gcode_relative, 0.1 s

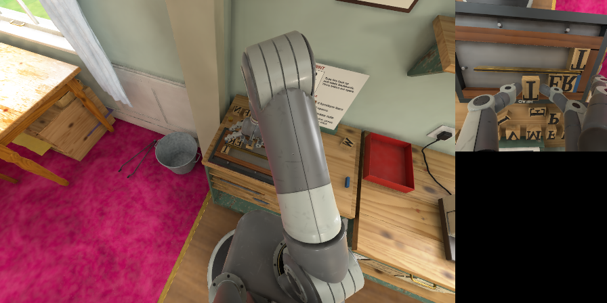R 517 251 80, 0 5 -100, 2 100 5, 32, tips 0 -30 176, 30 116 164, 0 26 178, -30 115 164. Base. Camera 2 180 878, 46 17 -87, 35 -94 0

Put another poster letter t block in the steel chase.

G91 G1 X0.6 Y-0.2 Z-3.7 A0.0 B0.0 C-0.8 S17.4
